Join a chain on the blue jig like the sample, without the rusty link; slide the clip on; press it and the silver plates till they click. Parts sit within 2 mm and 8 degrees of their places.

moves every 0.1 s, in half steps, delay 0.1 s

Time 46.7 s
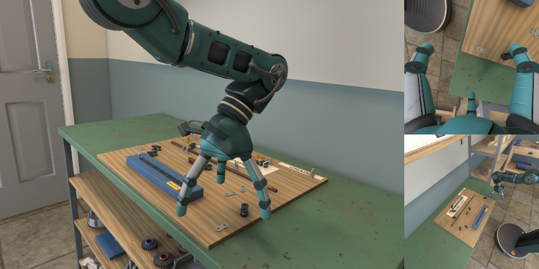C517 R513567364500600500588500548148t500416653i573542653m427542653e476484341

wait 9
R503500500500502500500
R513496500499510494500t500506500i495497500m505497500
R513494500499512494500t500512500i490494500m510494500
R506498499500506497500t500511500i490494500m510494500
Rt500509500i491495500m509495500
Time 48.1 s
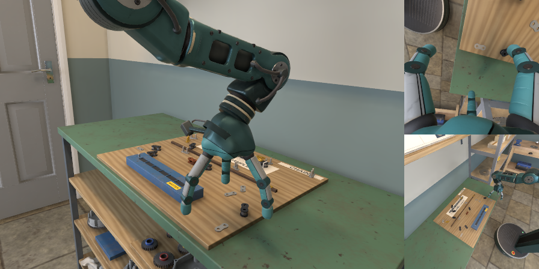C517 R515567364503600499591498542134t500424653i565538653m435538653e476484340

Rt500506500i491495500m509495500
Rt500505500i491495500m509495500
Rt500505500i491495500m509495500
Rt500507500i491495500m509495500
Rt500508500i490495500m510495500
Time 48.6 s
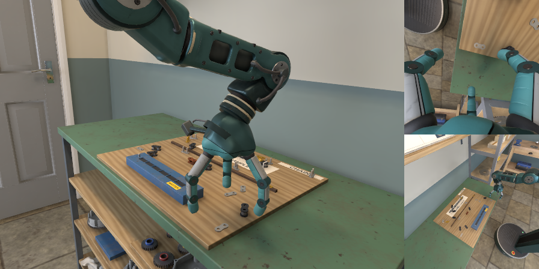C517 R515567364503600499591498542108t500434653i552530653m448530653e476485340

R507502498499510494500t500508500i490494500m510494500
R516504495499524489500t500508500i490494500m510494500
R527506491499540482500t500508500i490494495m510494495
R535506484499554474500t500508500i490494490m510494490
R531504479499564474500t500508500i490494486m510494486
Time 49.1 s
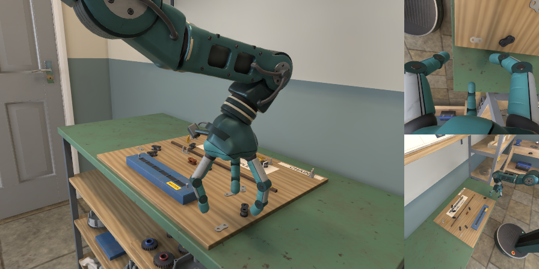C517 R518568363511599497596490526080t500446653i539523652m461523652e474488338

R525500477501570476500t500511495i490494488m510494488
R515496477503572480500t500512491i491495493m509495493
R504492475505572484500t500512487i491495497m509495497
R494488475507570488500t500512488i495497499m505497499
R485486476510570493500t500510492i495497499m505497499
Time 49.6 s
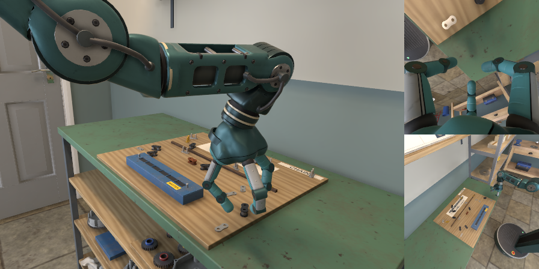C517 R525567356526596486588471463045t500463644i524514637m476514637e466501329

R476484479512570497500t500508496
R468482483516570499500t500506499i498499500m502499500
R457478487518568503500t500505500
R450474492521566509500t500496502i499499500m501499500
R448470498521562511500t500502500i500500501m500500501
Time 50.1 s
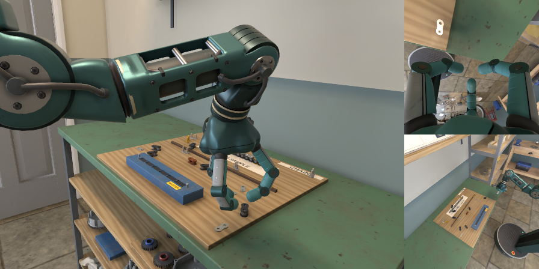C517 R517562351517597484545478413030t500475637i519511636m481511636e455511320

R446468501523558513500i501500500m499500500
R452472503520546513500
R464478505516532512500
R479486504510518507500t500501500
hold
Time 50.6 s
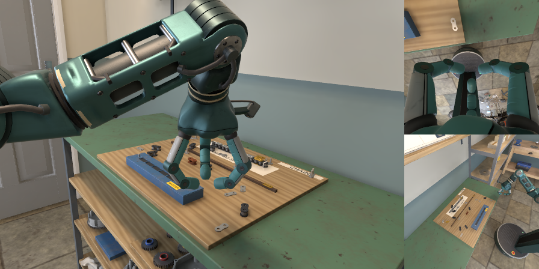C517 R503554352500600500499500400029t500477637i520511636m480511636e443517314

hold
hold
hold
B500500501
B500500506
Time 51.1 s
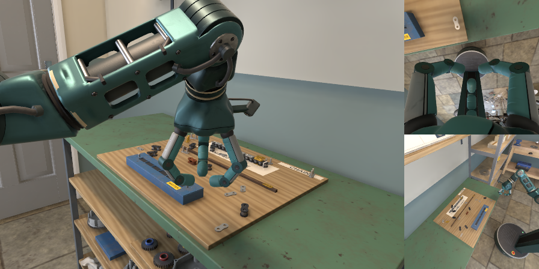C517 R502554352500600500498500400029t500478637i520511636m480511636e443517314

B500500515
B500500525
B500500534
R499500502 B500500541
R499500502 B500500548
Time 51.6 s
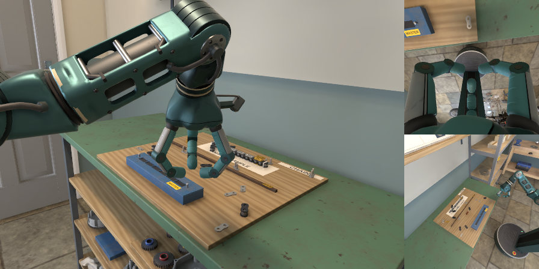C517 R496554362500600500508500400029t500478637i520511636m480511636e441517318

R499500502 B500500555
B500500562
B500500567
B500500571
R499500502 B500500575
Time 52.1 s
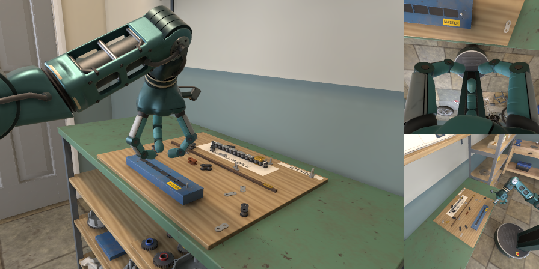C517 R479554382500600500529500404029t500478637i520511636m480511636e436517326

B500500578
B500500581
B500500581
B500500581
B500500580
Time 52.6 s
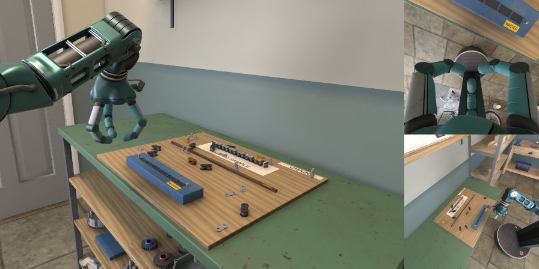C517 R449554403500600500556500417029t500478637i520511636m480511636e425517336

B500500578
B500500574
B500500570
B500500566
B500500561
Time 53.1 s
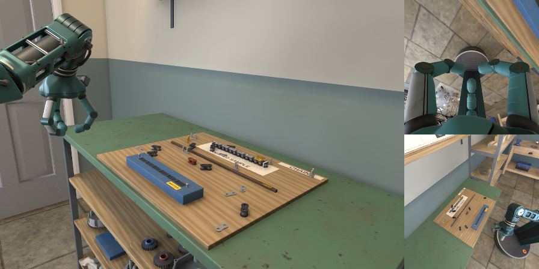C517 R417554413500600500577500437029t500478637i520511636m480511636e411517342

R501500498 B500500554
B500500546
B500500539
B500500530
B500500522
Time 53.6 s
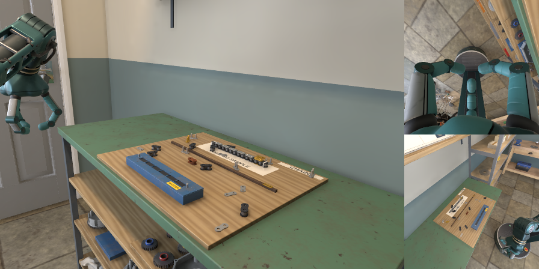C517 R395554414500600500588500452029t500478637i520511636m480511636e402517344

R503500500 B500500513
B501500505
B507500500
B517500499
B529500499
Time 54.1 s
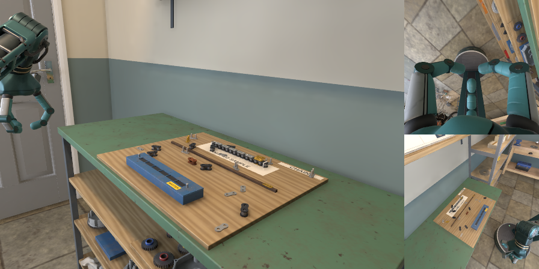C517 R391553416500600500589500455029t500478637i520511636m480511636e399517347

B540500500
B549500500
B556500500
B562500499
B564500499
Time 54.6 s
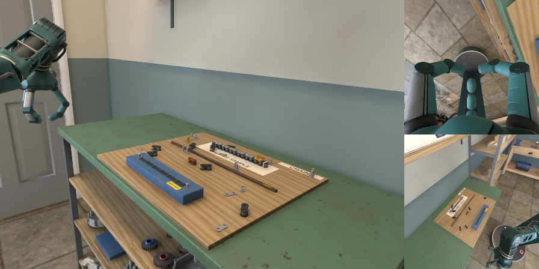C517 R390554445500600500589500455029t500478637i520511636m480511636e398517375

B565500499
B563500500
B560500500
B553500500
B546500500
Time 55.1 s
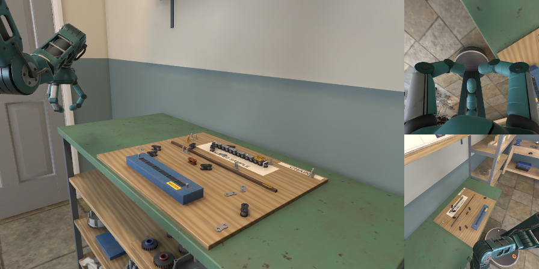C517 R388554479500600499589500455029t500478637i520511636m480511636e397517409

B537500500
B526500500
B514500500
B504500498
B500500492
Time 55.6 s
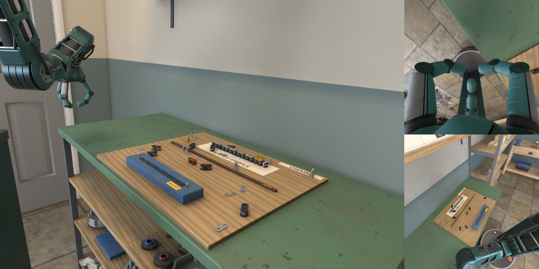C517 R388554492500600499589500455029t500478637i520511636m480511636e396517421

B499500482
B499500471
R502502504 B500500461
B500500453
R503500502 B500500446
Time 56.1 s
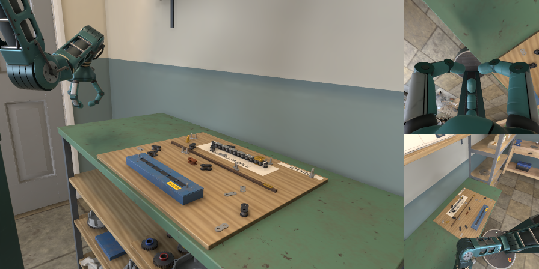C517 R400554491500600500584500446029t500478637i520511636m480511636e400517420

B500500439
B500500433
R501500498500502500500 B500500428
B500500424
B500500422
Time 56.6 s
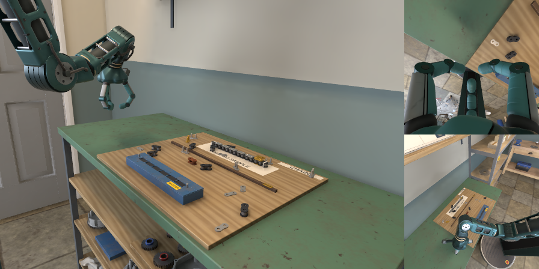C517 R430554485500600500567500426029t500478637i520511636m480511636e412517417

B500500421
B500500421
B500500422
B500500425
B500500429
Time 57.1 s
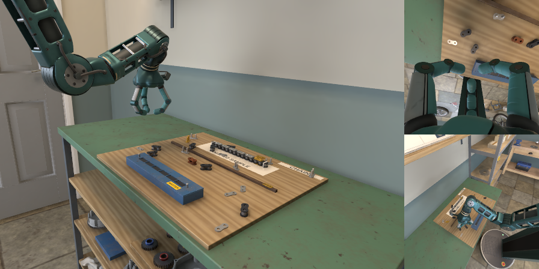C517 R462554469500600500542500409029t500478637i520511636m480511636e425517410

B500500435
B500500441
B500500448
B500500457
B500500466
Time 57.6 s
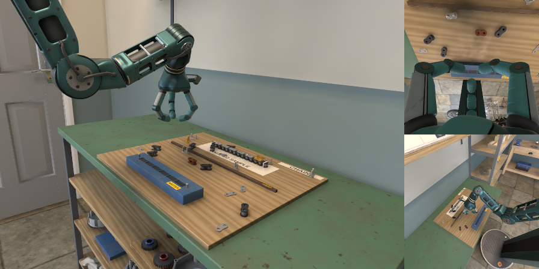C517 R484554450500600500519500402029t500478637i520511636m480511636e434517400

R499500502 B500500475
B500500485
R498500503
hold
hold
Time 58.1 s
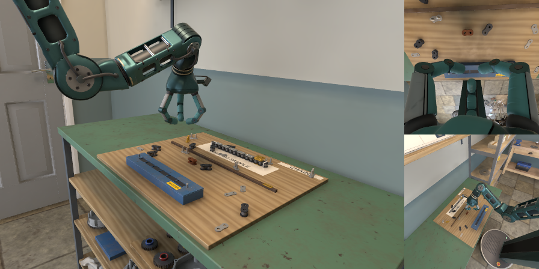C517 R487554445500600500514500401029t500478637i520511636m480511636e435517398

hold
R500500500500498500500
hold
hold
B501500500
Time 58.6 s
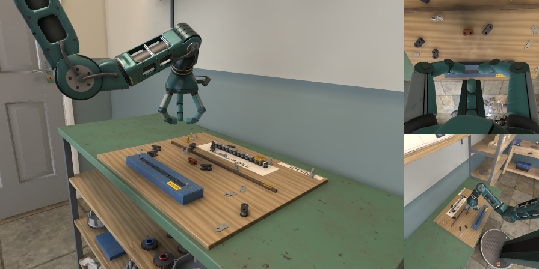C517 R487554446500600500515500401029t500478637i520511636m480511636e435517398

B510500500
B521500500
B525500500
B518500500
hold
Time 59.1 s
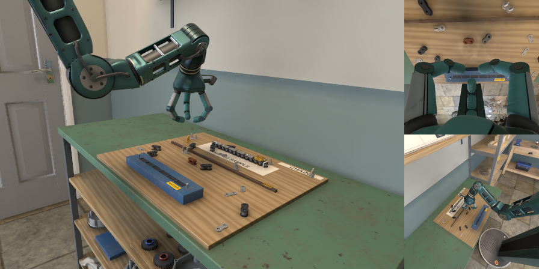C517 R494554451500600500515500401029t500478637i520511636m480511636e441517402

hold
hold
hold
hold
hold
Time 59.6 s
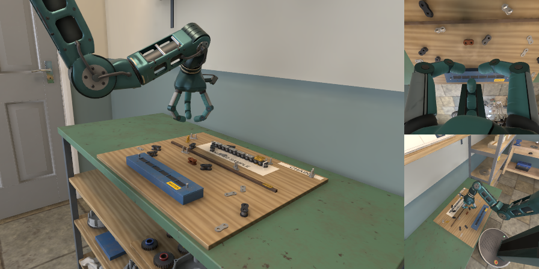C517 R493553451500600500515500401029t500478637i520511636m480511636e442517404

hold
hold
hold
hold
R495522524500484500500t500501499i499499499m501499499
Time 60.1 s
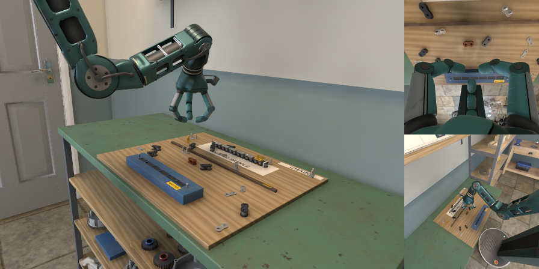C517 R494554451500600500515500401029t500478637i520511636m480511636e442517404

R491546551500466500500t500504498i494497497m506497497
R486562570500452500500t500501499i498499499m502499499
R482570579501446498500t500504498i494497497m506497497
R479572580501444498500t500500501i501501502m499501502
R480568578503446500500t500502499i497499499m502499499
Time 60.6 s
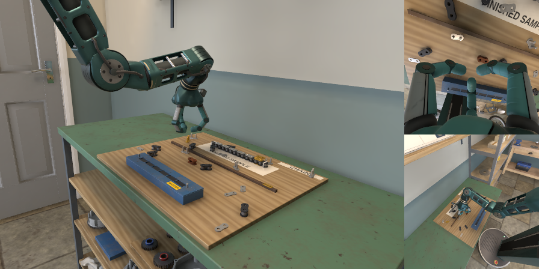C517 R490569467500600499551499414020t500481635i515509634m485509634e446514411

R483554568503454500500t500498501i502501502m498501502
R487538556503464500500t500499501i502501501m498501501
R493530532501480498500
R497524510500492500500
R497512500
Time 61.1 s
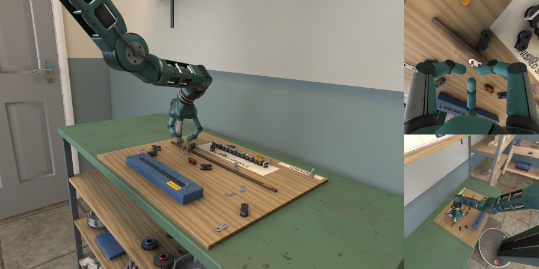C517 R486581481501600500576499435023t500480636i517510636m483510636e454504426

R500502500
hold
hold
hold
hold
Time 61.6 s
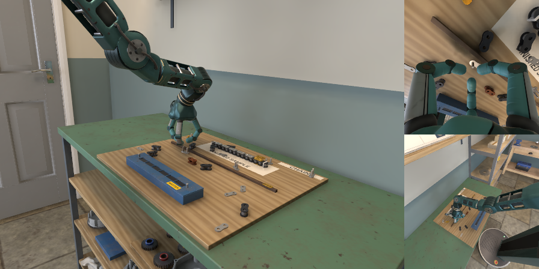C517 R486582482500600500577500436024t500480636i517510636m482510636e455503427

R503502500t500501500
R506506499t500503499i497498499m503498499
R504510501t500502500i499499500m501499500
R502512501t500501500
R500516500t500502499i497498498m503498498
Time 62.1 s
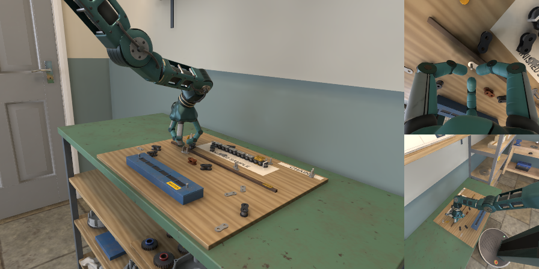C517 R487584481500600500577500436020t500482636i516509636m484509636e456502428

R500520500t500499500i499500500m501500500
R500518500t500502499i497498499m503498499
R500512500t500499501i501501502m499500502
R500506500
hold
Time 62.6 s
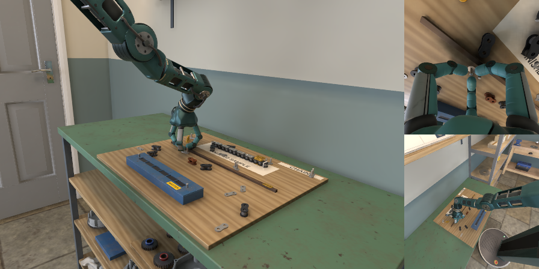C517 R487588482500600500577500436017t500483636i514508636m486508636e459499430

hold
Rt500503500i498499500m502499500
Rt500505500i496497500m504497500
hold
Rt500504500i495497500m505497500
Rt500504500i495497500m505497500
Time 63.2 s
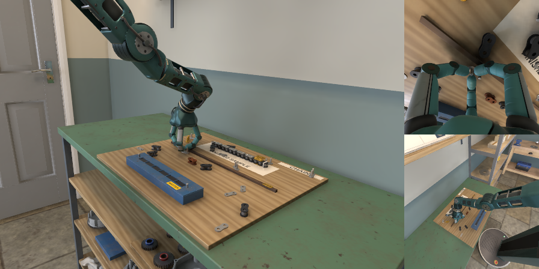C517 R487588482500600500577500436009t500487636i511507637m489506637e459498430

Rt500504501i495497500m505497500
Rt500504501i495497500m505497500
Rt500500499i498499498m502499498
Rt500502497i496498496m504498496
R500502500500502500500i496497495m505497495
R500500500m504498497
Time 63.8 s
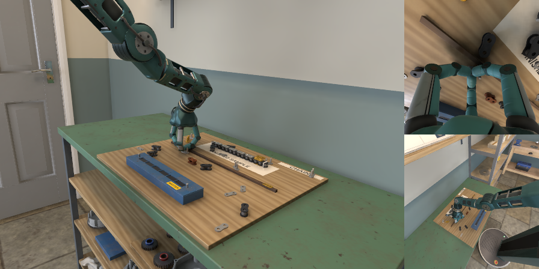C517 R487588482500600500577500436002t500490636i508505637m492504637e459499430

hold
hold
hold
R500494500
R500488500
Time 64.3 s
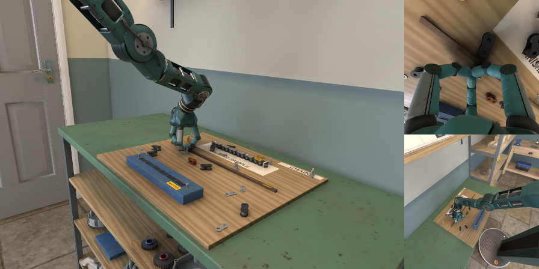C517 R487588481500600500576500435002t500490636i508504636m492504636e458499430

R495488494
R489490481
R478496466
R470500457
R478510466
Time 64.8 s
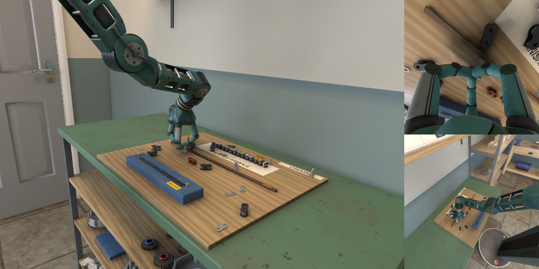C517 R485585478500600500576500435002t500490636i508504636m492504636e452506423

R491518483
R496514495
Ri498498499m503498498
Rt500501499i499499499m501499499
Rt500499500i501500500m499500500
